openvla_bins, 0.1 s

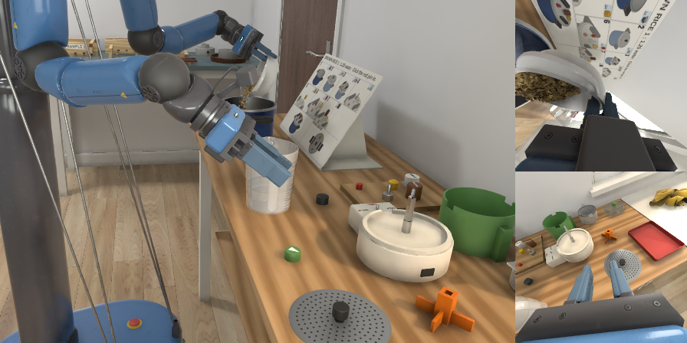R 35 -1 741, 77 61 16, -9 37 -93, 32. L 41 -352 1482, 74 59 -31, 53 -81 -26, 11. Base. Camera 488, 5 -93 -37

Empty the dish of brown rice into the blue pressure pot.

128 128 128 128 128 128 88 124 127 126 129 131 119 0 128 128 128
